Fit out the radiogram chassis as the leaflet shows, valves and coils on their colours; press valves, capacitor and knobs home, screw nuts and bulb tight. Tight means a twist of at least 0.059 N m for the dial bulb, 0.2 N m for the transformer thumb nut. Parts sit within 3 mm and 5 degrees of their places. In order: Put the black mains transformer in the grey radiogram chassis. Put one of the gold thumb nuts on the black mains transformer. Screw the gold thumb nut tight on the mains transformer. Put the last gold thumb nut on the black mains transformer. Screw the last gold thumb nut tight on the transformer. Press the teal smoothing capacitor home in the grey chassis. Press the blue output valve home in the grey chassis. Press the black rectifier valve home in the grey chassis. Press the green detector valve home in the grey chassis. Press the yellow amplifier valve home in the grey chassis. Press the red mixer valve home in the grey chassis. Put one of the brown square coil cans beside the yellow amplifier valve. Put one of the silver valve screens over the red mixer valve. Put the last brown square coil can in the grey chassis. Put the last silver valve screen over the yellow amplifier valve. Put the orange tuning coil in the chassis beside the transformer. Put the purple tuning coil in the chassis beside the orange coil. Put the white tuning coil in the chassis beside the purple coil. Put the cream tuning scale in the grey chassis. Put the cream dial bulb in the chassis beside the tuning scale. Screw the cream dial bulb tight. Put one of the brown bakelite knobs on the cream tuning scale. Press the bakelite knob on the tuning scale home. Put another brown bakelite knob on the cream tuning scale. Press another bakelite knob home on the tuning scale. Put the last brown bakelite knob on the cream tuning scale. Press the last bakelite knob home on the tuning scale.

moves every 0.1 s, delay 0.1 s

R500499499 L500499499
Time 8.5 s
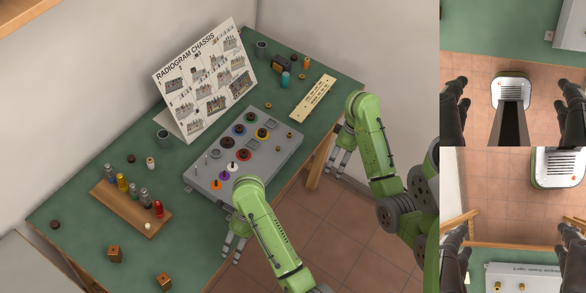C554 R601796457500600500448500415126t518426647i518574647m482574647r482426647e621761387 L519795385500600500552500586126t518574647i518426647m482426647r482574647e557751320

R500496499 L500497499
R501489499e500490500 L500490499e500491500
R501481498e500482500 L501481498e500483500
R501475498e500477500 L501474498e500477500
R500475498e500477500 L501475498e500476500
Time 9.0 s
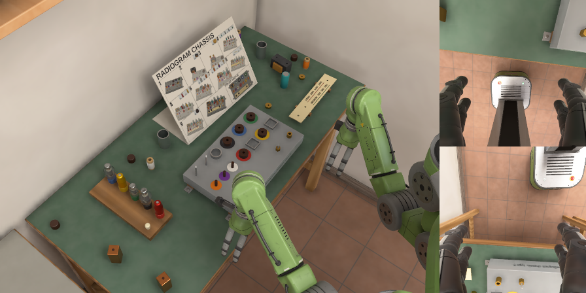C554 R601789457500600500448500414126t518426647i518574647m482574647r482426647e621754387 L519789385500600500552500586126t518574647i518426647m482426647r482574647e557745320

R500479499e500480500 L500479499e500478500
R500488499e500488500 L500488499e500486500
hold
hold
hold
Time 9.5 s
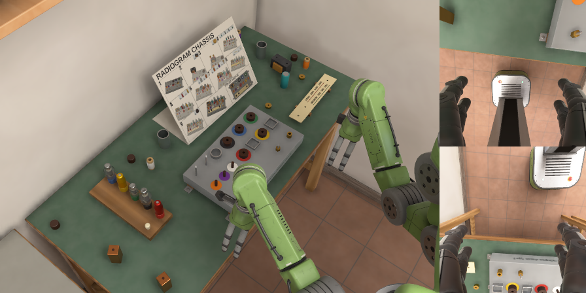C554 R601784457500600500448500414126t518426647i518574647m482574647r482426647e621749387 L519784385500600500552500586126t518574647i518426647m482426647r482574647e557739320

hold
R500499501
R493501516500501500500t500506500i500494500m500494500r500506500e495496515
R486503531500502500500t500512500i500489500m500489500r500511500e491494530
R484504537t500511500i500489500m500489500r500511500e489493534
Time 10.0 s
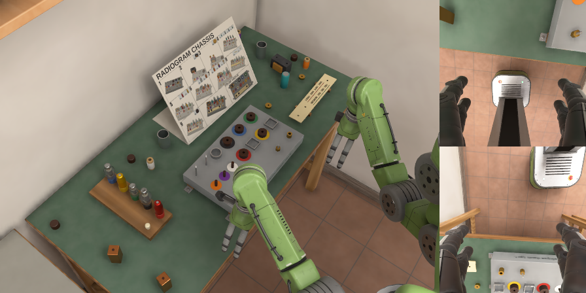C554 R599784463500600499447500415118t518433647i518567647m482567647r482433647e619747394 L519783385500600500552500585126t518574647i518426647m482426647r482574647e557739320

R487504532501501500500t500509499i500490499m500490499r500510499e491496528
R490501522t500506500i500489500m500489500r500511500e494496520
R494500513501501501500t500505500i500489500m500489500r500511500e496499512
R497498505t500505500i500488500m500488500r500512500e498500506
Rt500507500i500496500m500496500r500504500
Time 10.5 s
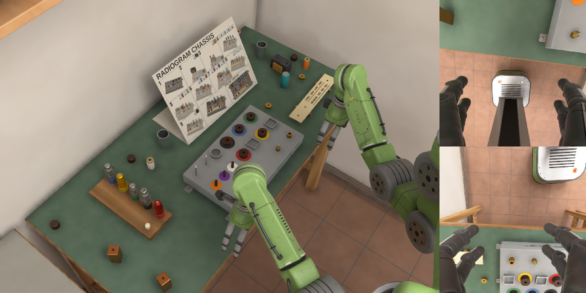C554 R594786474500600499446499416089t518445647i518550647m482550647r482450647e616745403 L519783385500600500552500585126t518574647i518426647m482426647r482574647e557739320

R500499499501500500500t500508500i500496500m500496500r500504500
R500500499t500508500i500496500m500496500r500504500
Rt500501501i500491500m500491500r500509500
Rt500498500i500499500m500499500r500501500 B501499500
Rt500502500i500501500m500501500r500499500 B506496499
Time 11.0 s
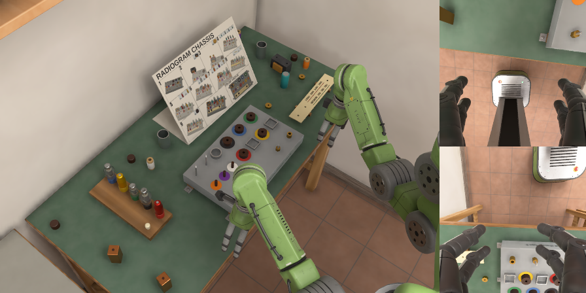C554 R594786474500600500446500416074t518452647i518542647m482542647r482458647e616745403 L519783385500600500552500586126t518574647i518426647m482426647r482574647e557739320

Rt500502500i500498500m500498500r500502500 B514491497
Rt500515499i500478497m500478497r500522497 B523485496
Rt500502500i500501500m500501500r500499500 B531479495
Ri500507500m500507500r500493500 B538473493
Rt500495500 B545469491
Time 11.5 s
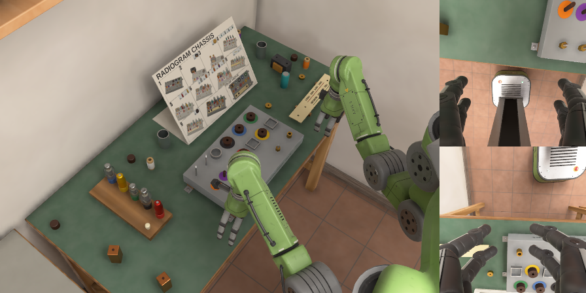C554 R590785487500600500444500417066t518458647i518539647m482539647r482461647e611745417 L514783399500600500553500585126t518574647i518426647m482426647r482574647e550739335

B550465491
B554463490
B557460490
B559460489
B559459490
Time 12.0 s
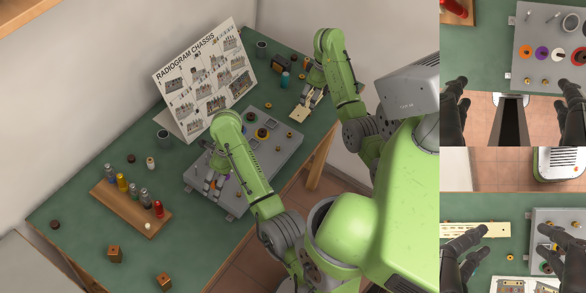C554 R582786519500600500441500419072t518456647i518544646m482544646r482456646e601745448 L503783435500600500556500583126t518574647i518426647m482426647r482574647e537739368

B558460489
B555461490
B551465490
B547468492
B541472493
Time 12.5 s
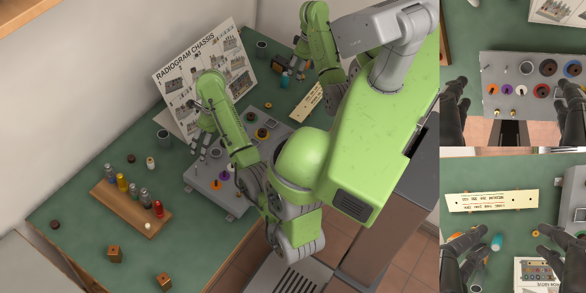C554 R576786552500600500439500421072t518456647i518544646m482544646r482456646e592745479 L494783470500600500559500581126t518574647i518426647m482426647r482574647e526739401

B534476494
B527482495
B519488496
B510494498
hold
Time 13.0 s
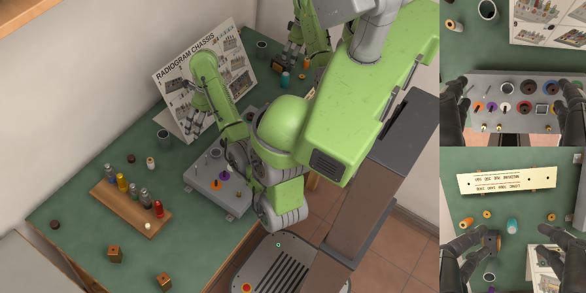C554 R573786566500600499437500422072t518456647i518544646m482544646r482456646e588745492 L490784485500600500560500580126t518574647i518426647m482426647r482574647e521739416

hold
hold
hold
hold
hold
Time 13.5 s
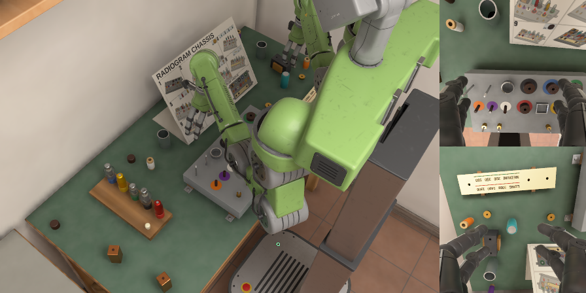C554 R573786565500600500437500422072t518456647i518544646m482544646r482456646e588745493 L490783484500600500560500580126t518574647i518426647m482426647r482574647e521739416

hold
hold
hold
R496510516500501500500
R491523536500502500500
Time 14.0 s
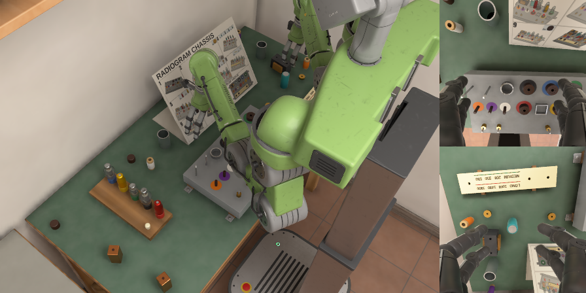C554 R573787567500600500437500422072t518456647i518544646m482544646r482456646e588746495 L490783484500600500560500580126t518574647i518426647m482426647r482574647e521739416

R488531548500503500500
R489531548501503500500
R490529544502503501500
R491526537
R494526526503502501500
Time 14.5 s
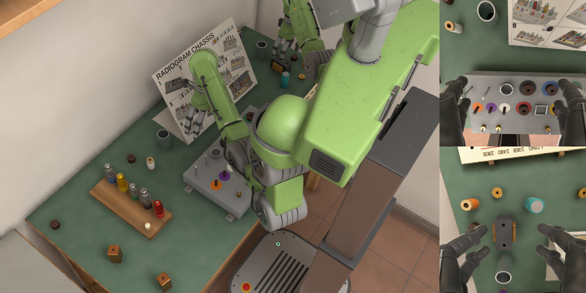C554 R567803590500600498434499425072t518456647i518544646m482544646r482456646e583748516 L490783485500600500560500580126t518574647i518426647m482426647r482574647e521739416

R496526517
R498522508
R499516504
R500509501
hold
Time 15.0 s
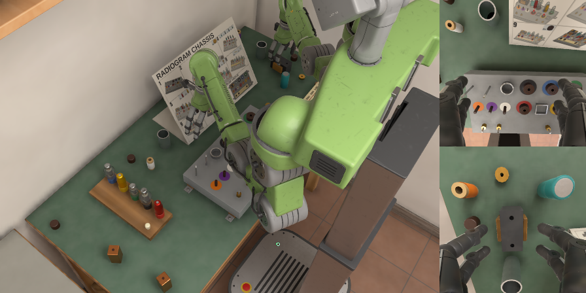C554 R565813596500600500433500426072t518456647i518544646m482544646r482456646e582749520 L490783485500600500560500580126t518574647i518426647m482426647r482574647e521739416

R500499498
hold
hold
hold
R500498498
hold
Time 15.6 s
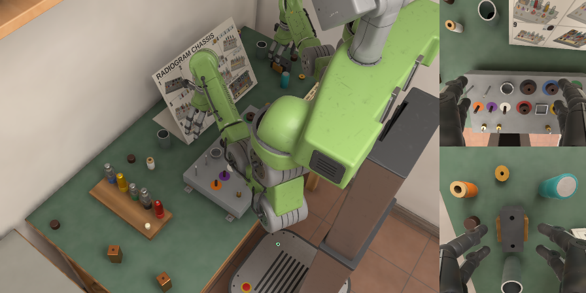C554 R565813596500600501433500426072t518456647i518544646m482544646r482456646e582749519 L490783485500600500560500580126t518574647i518426647m482426647r482574647e521739416

hold
hold
R502506498499501500500
R502514497
R502520498
R501520498
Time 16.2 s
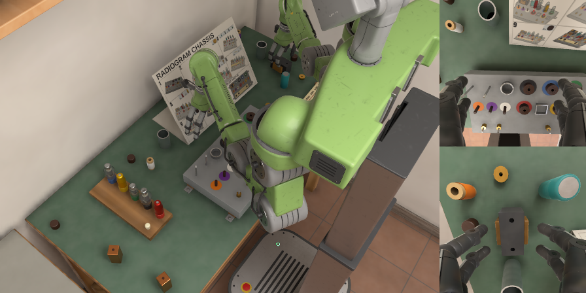C554 R566817595500600499432499426072t518456647i518544646m482544646r482456646e582750520 L490783485500600500560500580126t518574647i518426647m482426647r482574647e521739416

R500516498
R500510498
R500504499
hold
hold
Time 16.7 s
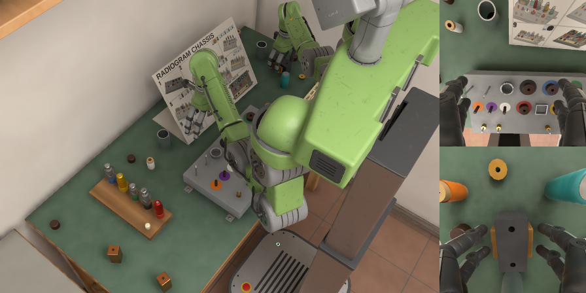C554 R566823595500600499432499426072t518456647i518544646m482544646r482456646e582751520 L490783485500600500560500580126t518574647i518426647m482426647r482574647e521739416

R500499498
Rt500503500i500497500m500497500r500503500 Lt500497500i500503500m500503500r500497500
Rt500508500i500491500m500491500r500509500 Lt500492500i500509500m500509500r500491500
Rt500512500i500488500m500488500r500512500 Lt500488500i500512500m500512500r500488500
Rt500504500i500494500m500494500r500506500 Lt500490500i500511500m500511500r500489500
Rt500515496i500478495m500478495r500522495 Lt500492500i500511500m500511500r500489500
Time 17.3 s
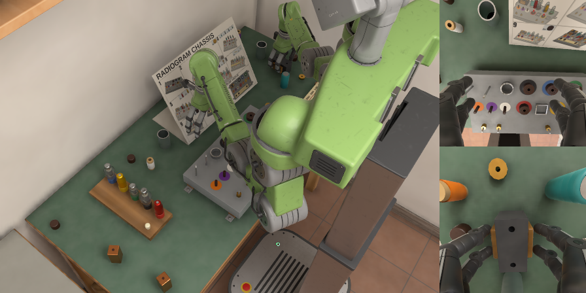C554 R566823595500600500432500426055t518464647i518535647m482536647r482464647e582751520 L490783485500600500560500580110t518563647i518437647m482437647r482563647e521739416

Rt500529490i500460485m500460485r500540485 Lt500494500i500511500m500511500r500489500
Rt500538484i500450475m500449475r500551475 Lt500495500i500511500m500511500r500489500
Rt500535486i500452477m500452477r500549477 Lt500494500i500511500m500511500r500489500
Rt500533488i500454480m500454480r500546480 Lt500493500i500511500m500511500r500489500
R500498498t500531489i500456481m500456481r500544481 Lt500492500i500511500m500511500r500489500
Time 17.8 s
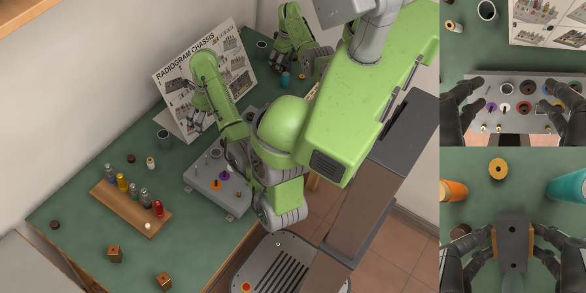C554 R566824595500600500432499426051t518467646i518533646m482534646r482467646e582751520 L490783485500600500560500580083t518553647i518454647m482454647r482546647e521739416

R500498498500500499500t500530489i500457482m500457482r500543482 Lt500491500i500512500m500512500r500488500
Rt500529490i500458483m500458483r500542483 Lt500491500i500505500m500505500r500495500
Ri500459484m500459484r500541484 Lt500491500i500505500m500505500r500495500
Lt500490500
Rt500528491r500540484 Lt500492499i500515497m500515497r500485497
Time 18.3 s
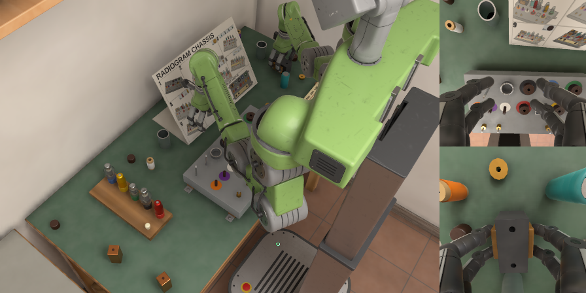C554 R566824595500600499432500426051t518466646i518534646m482534646r482466646e582751520 L490783485500600500560500580059t518540647i518465647m482465647r482535647e521739416

Ri500460484 Lt500498500i500501500m500501500r500499500
R500494498 L497500496t500499500
R499476497 L482500486500497500500i500494501m500494501r500506501
R497454496501498500500 L465501475500494500500
R491438493502496500500 L456501467500493500500e487507490
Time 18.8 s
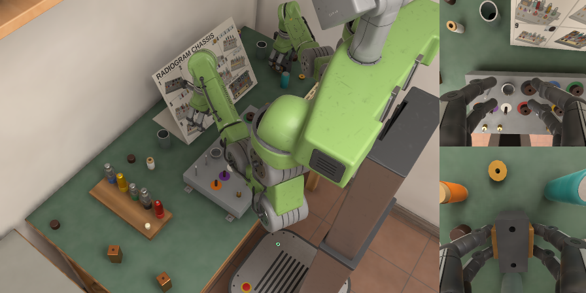C554 R566822594500600498432499426051t518466646i518534646m482534646r482466646e582751519 L487784483500600500559500581049t518533647i518468647m482468647r482532647e520739415

R486433485501494500500 L454501464501493500500
R479439478500491500500 L454501464500493500500
R473448474500489500500 L455502466500493501500
R467461469499486500500 L455501468500493501500
R464469466500484500500 L455501469500493501500
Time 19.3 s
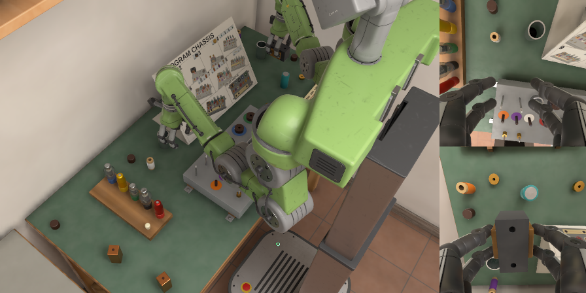C554 R558796586501600500442500419051t518466646i518534646m482534646r482466646e580746513 L464785467501600500549500587050t518533647i518467647m482467647r482533647e514741410

R461477462500483500500i500460485m500460485r500539485 L455501468500493501500
R460483460500482500500 L456502467500493501500
R459485459499482501500 L457501467500494501500
R459486459499482501500 L459501469500494501500
R459486459500482501500e488493482 L465501474500494501500e486500499
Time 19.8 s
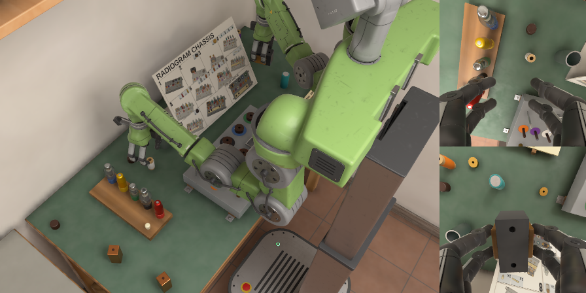C554 R537787566501600500471500404051t518466646i518534646m482534646r482467646e573744500 L439786449500600500537500593050t518533647i518467647m482467647r482533647e501739407

R460487459500482500500 L472501479500495501500
R462487457500482500500 L480500484500497500500
R464488455499482501500 L487499489500498500500
R468489452499481501500 L494499494
R472491450499481501500 L499499497
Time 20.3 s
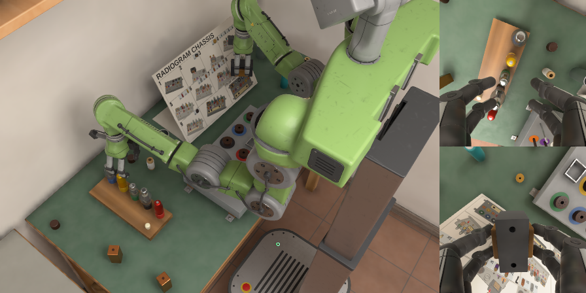C554 R518783544501600500502500400051t518466646i518534646m482534646r482467646e569742489 L427786441501600500531499595050t518533647i518467647m482467647r482533647e495738406

R478492448500481500500
R482493446500481500500
R486494445499481500500
R489495444499481501500
R492496449499483501500
